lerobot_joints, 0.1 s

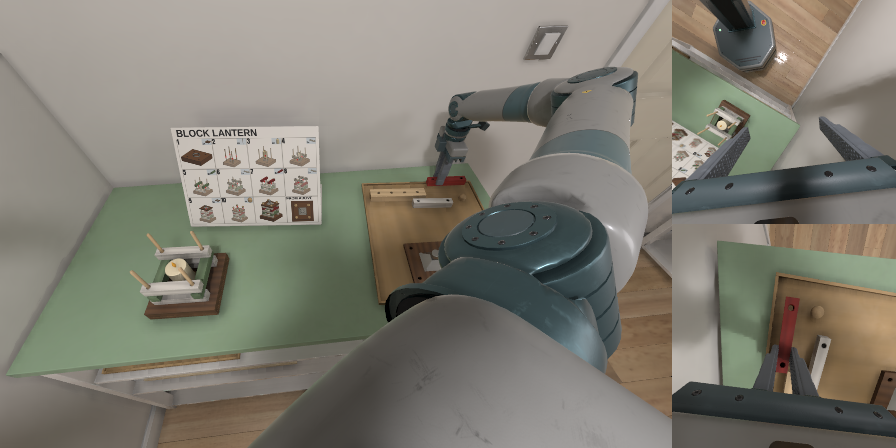R joints 52 88 -83 64 104 -61 -74, 363 -834 838, 0 0 -100, -73 68 0, 21. L joints 101 47 -70 102 -76 115 -121, 562 288 1241, 0 0 -100, 0 100 0, 128. Torso joints 763. Base. Head -46 50. Camera 108 -58 1484, 44 -46 -77, -72 -70 0
{"right_j1.pos": 52.1, "right_j2.pos": 88.2, "right_j3.pos": -83.4, "right_j4.pos": 64.4, "right_j5.pos": 103.7, "right_j6.pos": -61.5, "right_j7.pos": -74.2, "right_grip.pos": 16, "left_j1.pos": 101.2, "left_j2.pos": 47.2, "left_j3.pos": -70.4, "left_j4.pos": 101.7, "left_j5.pos": -75.8, "left_j6.pos": 115.2, "left_j7.pos": -120.9, "left_grip.pos": 100, "t1.pos": 763.4, "forward.pos": 0.0, "left.pos": 0.0, "turn_left.pos": 0.0, "pan.pos": -45.9, "tilt.pos": 50.4}

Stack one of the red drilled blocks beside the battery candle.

{"right_j1.pos": 55.1, "right_j2.pos": 92.2, "right_j3.pos": -79.6, "right_j4.pos": 75.5, "right_j5.pos": 97.9, "right_j6.pos": -66.7, "right_j7.pos": -72.0, "right_grip.pos": 0, "left_j1.pos": 101.2, "left_j2.pos": 47.2, "left_j3.pos": -70.4, "left_j4.pos": 101.7, "left_j5.pos": -75.8, "left_j6.pos": 115.2, "left_j7.pos": -121.0, "left_grip.pos": 100, "t1.pos": 763.4, "forward.pos": 0.0, "left.pos": 0.0, "turn_left.pos": 0.0, "pan.pos": -45.9, "tilt.pos": 50.4}
